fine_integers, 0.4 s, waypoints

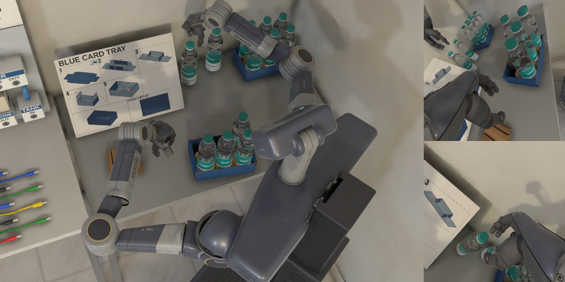R 645 -387 267, -1 1 -100, 92 -40 -1, 42, tips 15 18 125, 24 75 126, 6 75 125, -10 40 66, -21 39 60. L 461 0 193, 0 0 -100, -8 100 0, 42, tips 15 -18 125, 24 -75 126, 7 -75 126, -10 -40 66, -22 -39 60. Base. Camera -149 672 1635, 29 -46 -84, -78 -62 7
64495,-38654,26709,-26228,-17140,28,4187,1503,1838,12470,2404,7519,12551,596,7531,12542,-1012,4039,6617,-2144,3889,5962,46115,36,19270,1277,-31389,27,4177,1506,-1847,12451,2357,-7520,12582,670,-7529,12555,-979,-4023,6606,-2155,-3924,5951,0,0,0

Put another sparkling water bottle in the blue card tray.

66542,-39395,26769,-26830,-16386,-19,4188,1495,1789,12473,2398,7450,12544,593,7537,12539,-1020,4009,6565,-2077,3949,5977,46102,17,19285,1276,-31388,45,4203,1526,-1777,12455,2354,-7527,12580,659,-7584,12555,-980,-4027,6620,-2091,-3918,5875,0,10,-3
